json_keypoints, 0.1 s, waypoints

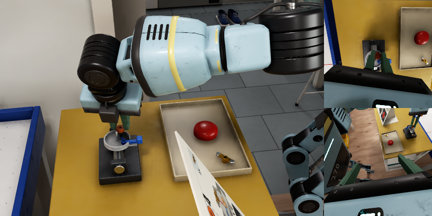R 382 -39 1194, -16 74 -65, 97 23 2, 110. L 615 390 953, -1 -35 -94, -100 3 0, 17. Base. Camera 451 1025 1488, 9 -79 -61, -99 -10 -1
{"right": {"points": [401.6, -127.5, 1272.5, 318.7, -54.0, 1192.9, 445.1, -23.6, 1195.4]}, "left": {"points": [616.3, 432.2, 1065.0, 596.3, 390.4, 952.8, 633.3, 389.5, 952.6]}, "base": [0.0, 0.0, 0.000]}

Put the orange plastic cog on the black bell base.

{"right": {"points": [401.7, -127.3, 1272.6, 318.8, -53.8, 1192.9, 445.2, -23.5, 1195.4]}, "left": {"points": [615.9, 432.7, 1058.1, 598.5, 390.8, 945.9, 630.8, 390.0, 945.8]}, "base": [-0.1, 0.3, 0.000]}
